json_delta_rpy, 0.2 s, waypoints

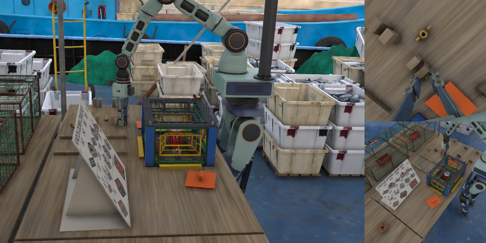R 520 -31 24, 0 1 -100, -46 -89 0, 22. Base. Camera 508 2008 681, -12 -94 -31, -99 11 4

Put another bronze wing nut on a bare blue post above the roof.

{"arm": {"position": {"x": 0.5, "y": -1.1, "z": -0.1}, "rotation": {"roll": -0.2, "pitch": -0.3, "yaw": 0.1}, "grip": 0.01}, "base": {"forward": 0.1, "left": 0.7, "turn_left": 0.0}}
